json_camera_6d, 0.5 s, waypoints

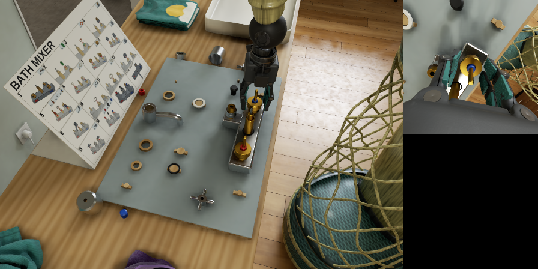R 150 -97 995, -1 63 78, 100 5 -3, 50. Camera 797, 0 -63 -78
{"arm": {"position": [0.150, -0.097, 0.995], "rotation": [0.053, -0.774, 0.631, 0.999, 0.047, -0.026], "gripper": 0.050}}

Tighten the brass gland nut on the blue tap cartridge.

{"arm": {"position": [0.150, -0.096, 0.994], "rotation": [-0.382, -0.720, 0.579, 0.924, -0.294, 0.244], "gripper": 0.007}}
